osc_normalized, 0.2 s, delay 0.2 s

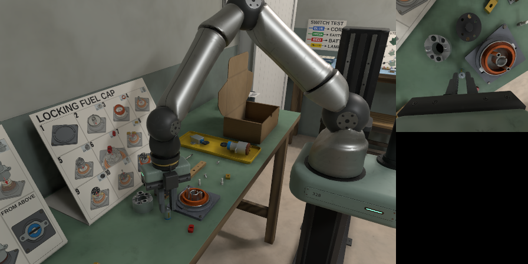R 391 -342 839, 0 0 -100, -80 59 0, 17. Base. Camera 915 37 1327, -80 -44 -40, -49 87 1

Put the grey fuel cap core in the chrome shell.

[-0.002, 0.000, 0.021, 0.000, 0.000, 0.000, 1.00, 0.000, 0.000, 0.000]
